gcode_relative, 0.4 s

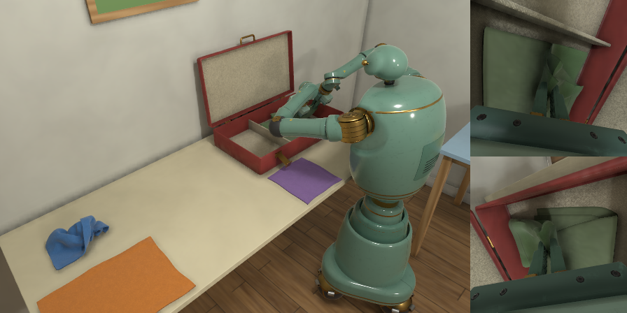R 554 -128 125, 46 0 -89, -89 -1 -46, 8. L 553 59 126, 47 1 -88, 88 1 47, 7. Base. Camera -535 1309 1037, 64 -51 -57, -64 -76 -4

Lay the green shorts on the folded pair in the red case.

T1 G91 G1 X-29.3 Y-0.9 Z-25.1 A0.1 B0.9 C0.0 S6.0
T2 G91 G1 X-28.6 Y-1.2 Z-25.1 A0.0 B1.4 C-0.3 S4.9
